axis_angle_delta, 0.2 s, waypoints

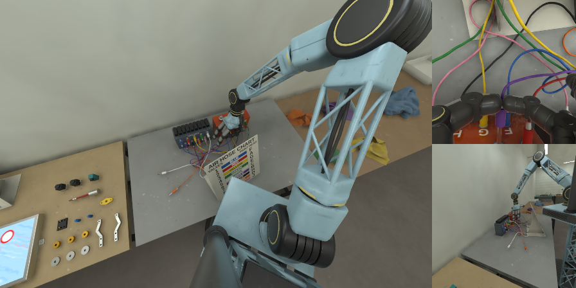R 455 329 88, -26 -2 -97, -69 70 17, 0, tips 0 -15 158, 30 95 176, 0 8 160, -30 95 176. Camera -1 229 866, 42 18 -89, 40 -92 0

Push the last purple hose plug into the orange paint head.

position: 1.0 1.1 0.0; rotation: 0.70 -0.68 0.22 13.8; thumb: 0.0 0.6 -0.3; index: 0.0 0.0 0.0; middle: 0.0 -1.0 -0.6; ring: 0.0 0.0 0.0
